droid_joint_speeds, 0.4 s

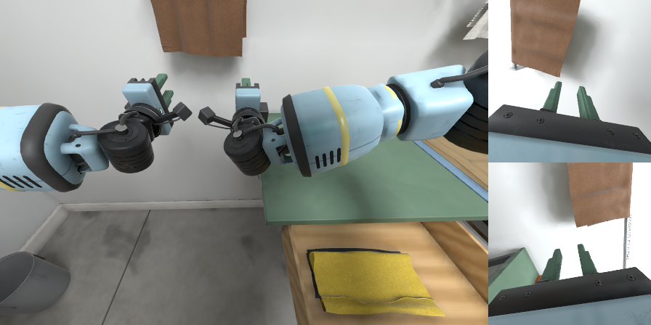R joints 145 11 -115 103 5 -88 26, 667 -5 991, 99 2 13, -13 -1 99, 31. L joints 140 46 -109 120 -8 -73 16, 666 198 1002, 99 -1 13, 13 -1 -99, 31. Torso joints 254. Base. Head 0 45. Camera 241 0 1156, 71 0 -71, 0 -100 0

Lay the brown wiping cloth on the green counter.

[-0.10, -0.22, -0.16, -0.54, -0.39, 0.09, 0.21, 0.72, -0.14, -0.11, 0.00, -0.44, -0.59, 0.13, 0.30, 0.72, -0.007, 0.000, 0.000, 0.000, 0.00, 0.00]
